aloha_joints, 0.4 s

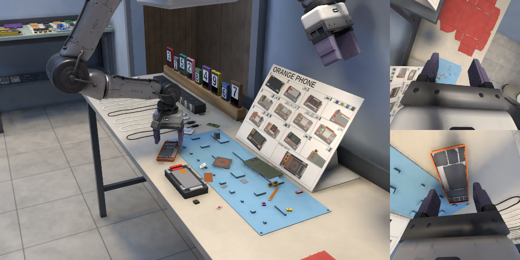R joints -12 37 -75 115 -3 -76 129, 42 -131 46, 0 1 -100, -76 -64 -1, 70. L joints 77 -3 -80 73 42 -86 -108, 624 -116 442, 56 0 -83, -1 -100 -1, 63. Torso joints 604. Base. Camera 1060 -900 645, -69 60 -41, 66 75 0
[1.342, -0.047, -1.394, 1.266, 0.725, -1.495, -1.886, 0.67, -0.206, 0.645, -1.311, 2.003, -0.052, -1.325, 2.246, 0.74, 0.604, 0.000, 0.000, 0.000]

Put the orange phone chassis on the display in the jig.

[1.342, -0.046, -1.394, 1.267, 0.725, -1.496, -1.886, 0.67, -0.203, 0.642, -1.298, 1.911, -0.042, -1.205, 2.238, 0.74, 0.604, 0.000, 0.000, 0.000]
